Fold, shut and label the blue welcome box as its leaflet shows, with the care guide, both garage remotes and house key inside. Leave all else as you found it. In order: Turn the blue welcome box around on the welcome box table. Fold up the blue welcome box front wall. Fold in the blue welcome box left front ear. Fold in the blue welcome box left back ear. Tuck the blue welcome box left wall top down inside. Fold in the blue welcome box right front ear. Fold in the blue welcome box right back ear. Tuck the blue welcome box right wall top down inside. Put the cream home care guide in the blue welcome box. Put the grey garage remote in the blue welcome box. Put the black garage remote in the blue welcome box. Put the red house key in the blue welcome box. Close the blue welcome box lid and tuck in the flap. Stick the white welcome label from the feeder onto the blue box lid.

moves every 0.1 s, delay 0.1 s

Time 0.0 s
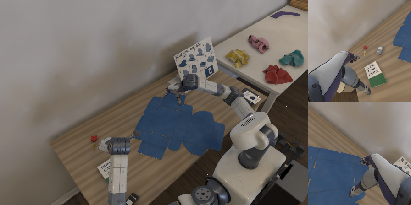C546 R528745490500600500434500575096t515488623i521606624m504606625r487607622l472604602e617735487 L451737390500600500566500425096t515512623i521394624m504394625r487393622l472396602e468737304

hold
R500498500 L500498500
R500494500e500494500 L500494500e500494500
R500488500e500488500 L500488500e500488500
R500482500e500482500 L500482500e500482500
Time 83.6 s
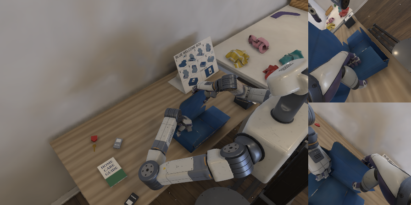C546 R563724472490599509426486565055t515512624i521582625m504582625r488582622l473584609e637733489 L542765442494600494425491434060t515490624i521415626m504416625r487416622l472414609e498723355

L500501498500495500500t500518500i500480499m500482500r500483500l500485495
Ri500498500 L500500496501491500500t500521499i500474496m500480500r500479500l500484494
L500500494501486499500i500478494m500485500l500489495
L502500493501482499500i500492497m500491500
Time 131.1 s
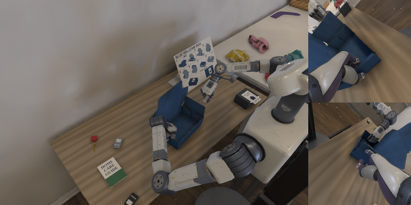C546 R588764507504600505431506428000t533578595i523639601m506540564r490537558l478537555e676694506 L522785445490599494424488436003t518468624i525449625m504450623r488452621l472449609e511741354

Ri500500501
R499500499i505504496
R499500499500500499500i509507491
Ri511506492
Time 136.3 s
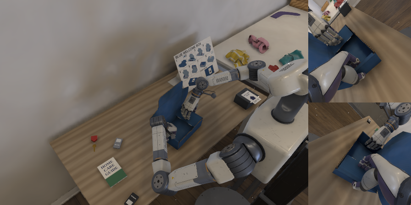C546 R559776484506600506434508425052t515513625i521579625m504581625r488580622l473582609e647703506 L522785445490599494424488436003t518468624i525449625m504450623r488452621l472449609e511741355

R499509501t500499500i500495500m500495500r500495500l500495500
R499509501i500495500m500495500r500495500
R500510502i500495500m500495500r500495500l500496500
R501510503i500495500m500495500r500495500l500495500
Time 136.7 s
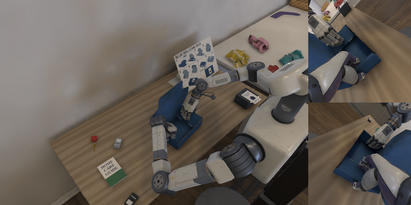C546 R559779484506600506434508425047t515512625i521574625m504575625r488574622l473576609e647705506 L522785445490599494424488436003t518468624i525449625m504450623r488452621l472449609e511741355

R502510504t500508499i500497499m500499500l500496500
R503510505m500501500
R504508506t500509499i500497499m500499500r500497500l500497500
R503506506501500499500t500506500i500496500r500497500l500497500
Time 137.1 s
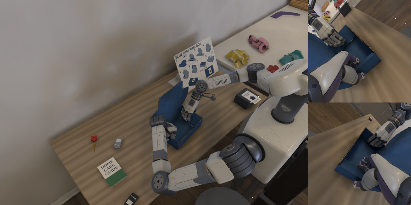C546 R560782486506600506434508425038t515519624i521571624m504574625r488570622l472572609e648706505 L522785445490599494424488436003t518468624i525449625m504450623r488452621l472449609e511741355

R502505505l500497500
R502504504t500504500i500496500m500498500l500497500
R502503504t500503500i500495500m500497500l500497500
R501503503501500499500t500503500m500497500l500497500
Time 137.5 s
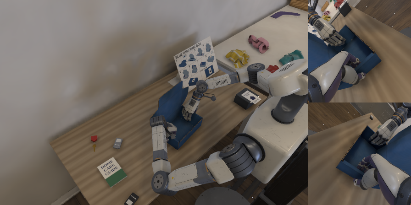C546 R561784487506600507434509426030t516525624i521569625m504571625r488568622l472568609e648707505 L522785445490599494424488436003t518468624i525449625m504450623r488452621l472449609e511741355

R500502502t500503500i500495500m500497500r500499500l500497500
Rt500503499i500494499m500497500l500497500
Rt500503499m500497500r500499500l500497500
Rt500503499i500494499m500497500l500497500
R500501502498500501500t500502500r500499500
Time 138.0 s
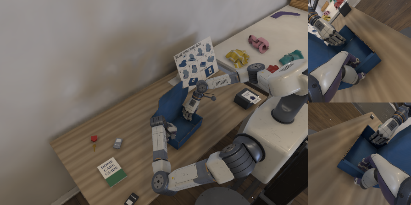C546 R562784487507599508434510426024t516529623i521567625m504568625r488567622l472564609e648706505 L522785444490599494424488436003t518467624i525448625m504450623r488452621l472449609e511742354

R500499502496500504500
R501498503494500506500t500502500i499494499m500497500r500499500
R500497503493500506500t500504499i499492498m500496499r500499500l500499500
R500497503493500506500t500505499i499492498r500498499l500498500e509504499
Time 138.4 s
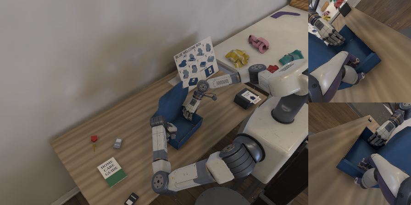C546 R562783487501600501434502425021t516530623i521566626m504566625r488566622l472562609e652709505 L522785444490599494424488436003t518467624i525448625m504450623r488452621l472449609e511742354

R500497502493500506500t500506499i500491498m500496499
R500497503493500506500t500507498i500491498m500496499
R500497503493500506500t500509498i500491498m500496499
R500498503495500505500t500510497i499490497m500495498l501498500
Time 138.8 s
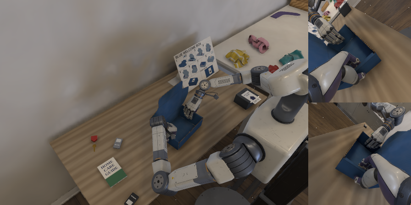C546 R562782487493599492434489425018t516531623i521564626m504565625r488565621l472561609e655711504 L522785444490599494424488436003t518467624i525448625m504450623r488452621l472449609e511741354

Rt501511497i499489497
R499499502t501512497i499488497m500494499l501497499
Rt501513496i500487496
Rt501515496i500486496m501494498
R499499502499501501500t501517495i499485496m501493498r500499500
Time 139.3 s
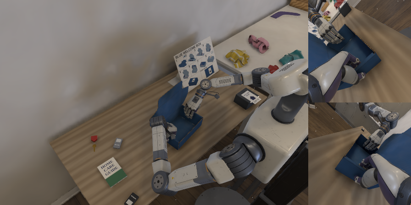C546 R562782487490599489435485426017t516532623i521563626m504564626r488564621l472561609e656712504 L522785444490599494424488436003t518467624i525448625m504450623r488452621l472449609e511741354

R499498502497501502500
R500497503496501504500t501519493i499484494m500492497l500498500
R500497503497500503500t502521493i500483494r500499500
Rt502522492i500482494m500491497
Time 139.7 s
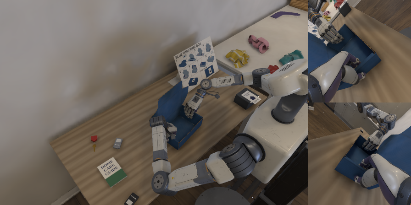C546 R562781487486598485435480426016t516532623i521563626m504563626r488564621l472561610e657714503 L522785444490599494424488436003t518468624i525448625m504450623r488452621l472449609e511741354

hold
Rt502523491i498481493m500490496r500498500l500496499
Rt502525490i498480492
R499500502502501498500
R498502501506501495500t503527489i499479492m501489495r500497499l501496499
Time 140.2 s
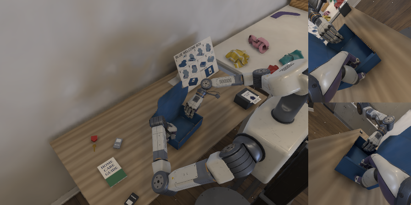C546 R562781487487598485436480426015t516533623i521563627m503563626r488563621l472561610e657713503 L522785444490599494424489436003t518467624i525448625m504450623r488452621l472449609e511741354

R498503501509501492500
R497503501510501491500t503529487i498479491
R498503500510501491500
R498503501510500491500e485485504
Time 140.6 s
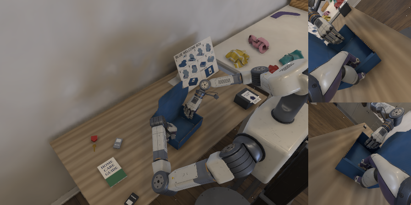C546 R562782487497600497434496425015t516531624i521562626m504562625r488562621l472558609e652709505 L522785444490599494424489436003t518467624i525448625m504450623r488452621l472449609e511741354

R498504501510500491500
R498505501510500491500
R499507502509501492500t504532486i500481494m501492498
R500509503507501493500
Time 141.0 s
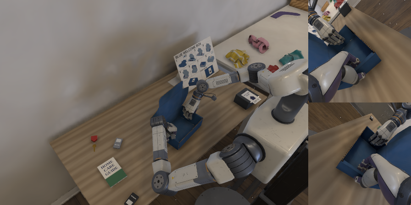C546 R561783487508599510435513425016t515529624i520560625m504561624r488561620l473557609e646704506 L522785444490599494424488436003t518467624i525448625m504450623r488452621l472449609e511741355

R500509504505501495500
R501509504
R502509504502500497500t503534486i499484494r500499500
hold
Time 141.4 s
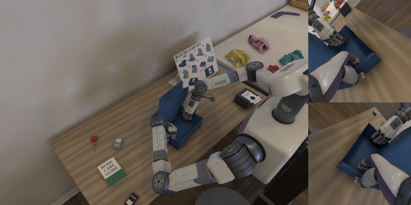C546 R561783487511598514435518426017t516528625i520559625m505561625r488560620l473557609e645704506 L522785444490599494424489436003t518467624i525448625m504450623r488452621l472449609e511741355

hold
R501511504503500497500
R501513504503500496500
Rt503534486i500482494m500491497r500499500
hold
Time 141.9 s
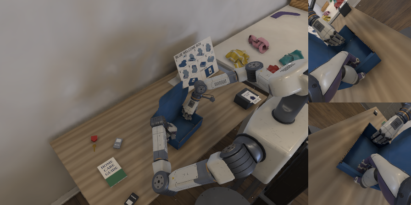C546 R561783486512598515435519426017t516528625i520559625m505561625r488560620l473557609e644704506 L522785444490599494424488436003t518467624i525448625m504450623r488452621l472449609e511741355

hold
R502515505
R502516505
R503516505
hold
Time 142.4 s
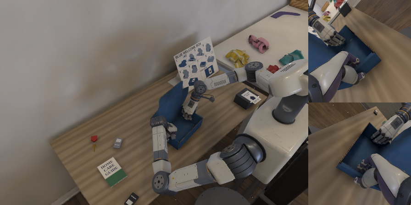C546 R561783486512598514435519426017t516527625i521558625m505560624r488559620l473557609e643704505 L522785444490599494424489436003t518467624i525448625m504450623r488452621l472449609e512741355

hold
R503518505
R503520505
hold
Rr500499500
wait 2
R503521506
R503523506
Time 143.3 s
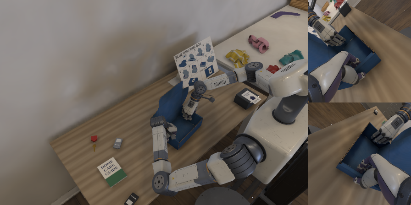C546 R560783486512598515435519426018t516526625i521557625m505559624r488558620l473557609e643704505 L522785444490599494424489436003t518467624i525448625m504450623r488452621l472449609e512741355

hold
hold
R504519506500500499500
R505515507498500501500
R505511507496500502500
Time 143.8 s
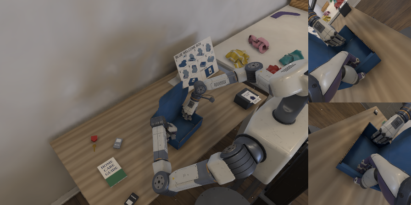C546 R560784486511598514435517426017t516526625i521558625m505559624r488558620l473557609e645705505 L522785444490599495424489436003t518467624i525448625m504450623r488452621l472449609e512741355

R505508507495500503500e509505500
R504505506495500503500e510503500
R504502506495500504500e511504500
R503501506493500505500t503532487i499480492m500490496r500497499
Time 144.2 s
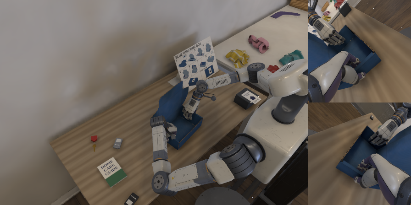C546 R561783487505600506434507425016t516530624i521560626m504561626r488560621l473557609e649706506 L522785444490599494424489436003t518467624i525448625m504450623r488452621l472449609e511742354

R502500505492500507500
R501499504492500508500t502528488i499479491m500490495r500496498
R501498503491500508500
R500498503491500508500
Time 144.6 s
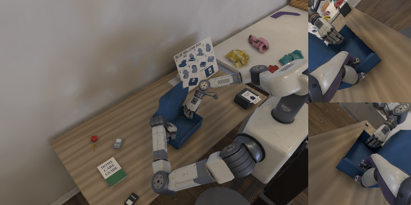C546 R562782488495600494435492425009t516535623i521558625m504559625r488559620l473558609e655711504 L522785444490599494424488436003t518467624i525448625m504450623r488452621l472449609e511741354

R499498502491500508500t502525490i498483493m501493498r500499500
R499499501494500505500t502525489i498482492l500498500
hold
Rm500493497r500498500l501497499
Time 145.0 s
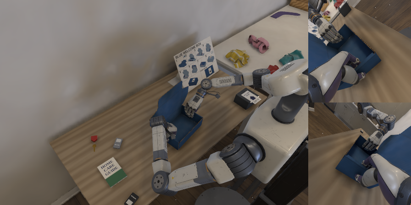C546 R563782488486598484436479426004t515537622i517555625m505556624r488558620l472559609e657714503 L522785444490599494424488436003t518467624i525448625m504450623r488452621l472449609e511741354

Rt504524490l502496499
hold
R497499501499501501500
R497498501497501503500
R498498502496501504500
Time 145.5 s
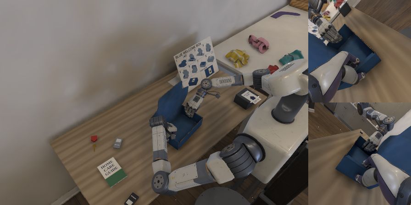C546 R562781488485597483437477426004t515536623i517555625m504556624r487557621l472558609e658715503 L522785444490599494424488436003t518467624i525448625m504450623r488452621l472449609e511741354

hold
Rr501498499
hold
hold
R498498501497501502500
